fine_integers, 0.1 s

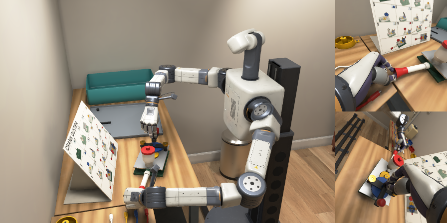R 497 -20 120, 1 0 -100, 34 94 1, 0, tips 15 39 125, 23 47 125, 7 49 125, -10 41 63, -21 39 57. L 611 275 30, -24 -64 -73, -94 35 0, 2, tips 15 -34 125, 16 -58 125, 6 -44 74, -10 -40 66, -21 -39 60. Base. Camera 676 1303 926, -16 -88 -45, -98 20 -2
49731,-2039,11967,5480,30859,98,0,1460,3913,12487,2336,4719,12460,660,4871,12450,-978,4089,6294,-2129,3937,5701,61066,27538,2992,14015,-20227,5601,246,1506,-3378,12462,1580,-5843,12499,621,-4404,7439,-977,-4032,6562,-2150,-3911,5989,0,0,0

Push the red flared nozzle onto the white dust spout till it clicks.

49653,-2324,11466,5469,30937,-19,0,1573,4900,12254,2228,4357,12393,642,4729,12389,-991,4079,6229,-2057,3946,5657,61261,27780,2896,13955,-20214,5578,1932,2006,-1978,12562,1380,-7143,12599,618,-4400,7425,-980,-4030,6524,-2100,-3984,5956,0,5,2
